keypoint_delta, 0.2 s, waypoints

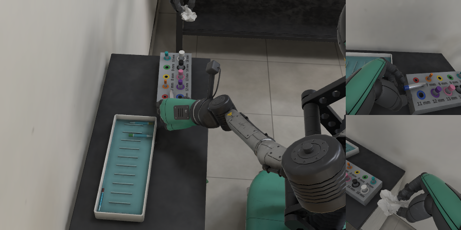R 31 841 1147, 4 93 -37, -99 -1 -13, 8, tips 10 29 125, 24 52 126, 9 52 128, -10 43 56, -22 42 51. L 0 906 832, -5 70 71, 100 0 8, 14, tips 15 -26 124, 15 -67 125, 6 -43 74, -10 -40 66, -21 -39 59. Base. Camera 960, 0 75 66, 100 0 0

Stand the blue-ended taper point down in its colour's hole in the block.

R500500500492500499508500501t506520495i498492497m497488494r500500499l500500500 L500502500505499501496499500t500500500i500500500m500500500r500500500l500500500 B500500500
